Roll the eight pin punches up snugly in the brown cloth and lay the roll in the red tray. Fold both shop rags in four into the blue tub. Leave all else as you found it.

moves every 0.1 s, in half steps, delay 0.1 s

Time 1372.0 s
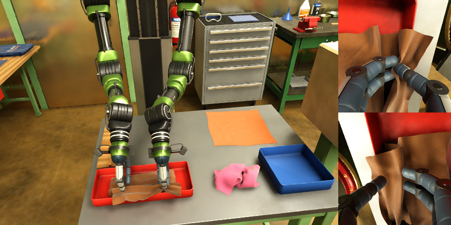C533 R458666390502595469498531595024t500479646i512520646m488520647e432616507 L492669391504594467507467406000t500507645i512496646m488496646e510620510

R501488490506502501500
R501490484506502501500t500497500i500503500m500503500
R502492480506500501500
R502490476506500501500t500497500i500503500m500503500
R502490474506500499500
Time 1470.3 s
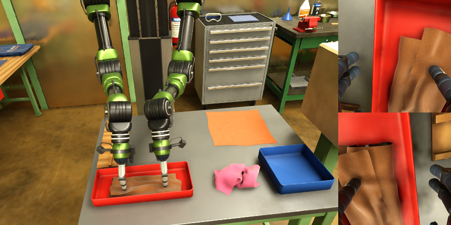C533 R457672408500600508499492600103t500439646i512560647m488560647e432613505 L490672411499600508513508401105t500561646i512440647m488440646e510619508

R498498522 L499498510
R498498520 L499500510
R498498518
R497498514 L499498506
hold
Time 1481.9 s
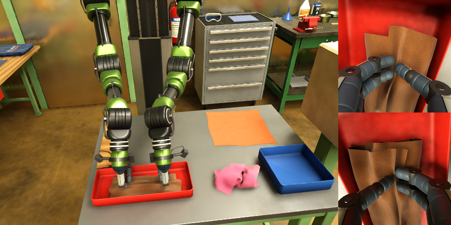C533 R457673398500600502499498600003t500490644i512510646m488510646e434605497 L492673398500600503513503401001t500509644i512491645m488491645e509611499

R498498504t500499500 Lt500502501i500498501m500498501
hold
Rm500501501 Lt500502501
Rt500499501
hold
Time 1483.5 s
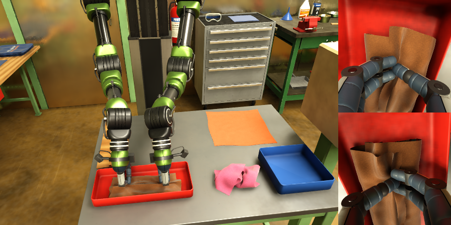C533 R457673398500600502499498600000t500499640i512503643m488503644e434605497 L492673398500600503513503401000t500505642i512494644m488495644e509611499

R498496502i500489495 L500496502
R500494500t500512493 L500492500
R500488498 L500486498
R500480498 L500480496
R500474496i500489495 L502476496i500513494
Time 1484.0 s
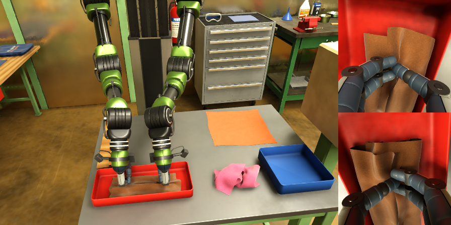C533 R457673397500600502499498600000t500499641i512503644m488503644e434605497 L492673398500600503513503401000t500505642i512494645m488495644e509610499

R500472496 L502474496
R499474494 L502474496
R500480496m500489495 L502478496
R500486498 L500484498
hold
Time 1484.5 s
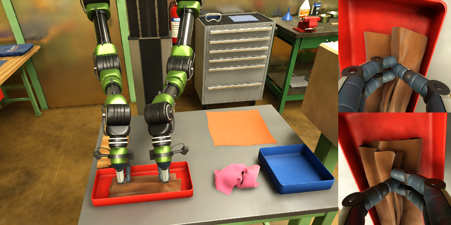C533 R457668396500600502499498600000t500499641i512503644m488503644e434604496 L492668397500600503513503401000t500505642i512494645m488495644e509609498

R500494502
Rt500513493i500488495m500489494 L500496502
hold
Rm500488494
Ri500488494
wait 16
Lm500512494
hold
hold
hold
R498498504
hold
R499498506t500507496i500494496m500494496
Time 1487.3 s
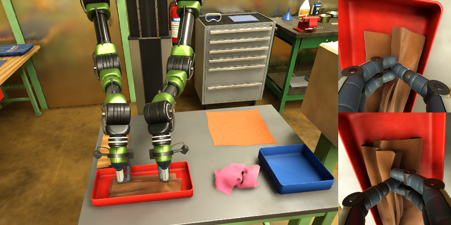C533 R458667396500600502499498600000t500499641i512503644m488503644e434603496 L492668396500600503513503401000t500505642i512494644m488495644e509609497

R501498506498500500500t500497501i500502500m500502500
R501498508t500484504i500514502m500514502
Rt500488504i500509502m500509502
R501498506498500500500t500484503i500514502m500514502
hold
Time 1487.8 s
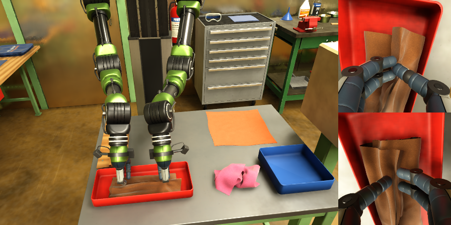C533 R458667396500600501499499600009t500486645i512513646m488513646e434605497 L492667396500600503513503401000t500505642i512494644m488495644e509609497

R500502504
R498506504
R498512504
R498516504
R500520504
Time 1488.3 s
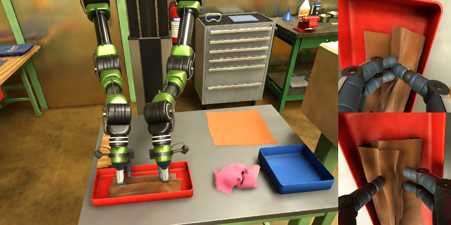C533 R458669397500600501499499600025t500478646i512520647m488521647e434605497 L492668396500600503513503401000t500505642i512494644m488495644e509609497

R500520502
R500516502
R500512502
R498506504
hold
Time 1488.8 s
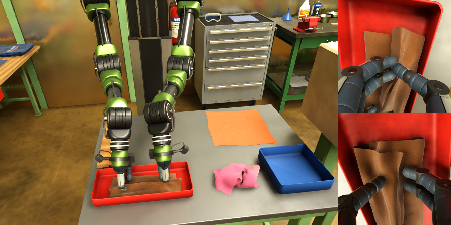C533 R458673397500600501499499600025t500478646i512520647m488521647e434605497 L492668396500600503513503401000t500505642i512494644m488495644e509609497

hold
Rt500503499i500498499m500498499
Rt500507498i500495499m500495499
Rt500510497i500492498m500492498
Rt500509497i500493498m500493498
Rt500510496i500491497m500491497
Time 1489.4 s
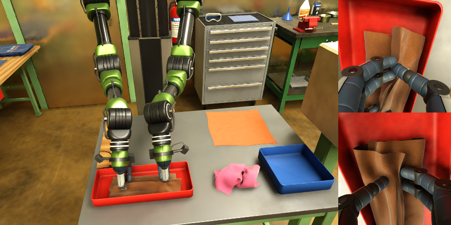C533 R458673397500600501499499600015t500484644i512516646m488516646e434605497 L492668396500600503513503401000t500505642i512494644m488495644e509609497

Rt500504499i500496499m500496499
Rt500502500i500497500m500497500
Rt500499502i500500501m500500501
R500498502t500502500i500498500m500498500
Rt500501500m500499500
Rt500507497i500494498m500494498
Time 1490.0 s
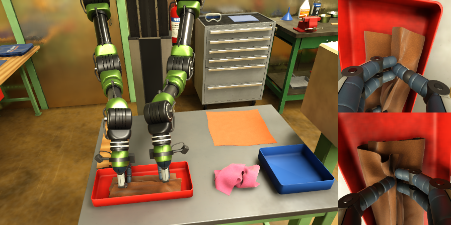C533 R458673397500600501499499600000t500492642i512509644m488509644e434605497 L492667396500600503513503401000t500505642i512494644m488495644e509609497

Rt500513494i500489496m500489496
Rt500514493i500488495m500488495
Ri500488495
Rt500514493m500489495
Ri500488495
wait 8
R498494502
R498488500
R498482498
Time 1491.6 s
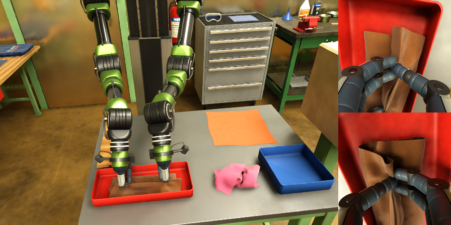C533 R458673397500600501499499600000t500495642i512507644m488506644e434605497 L492668396500600503513503401000t500505642i512494644m488495644e509609497

R497476494
R497474494
R497472492
R497476494
R500478496
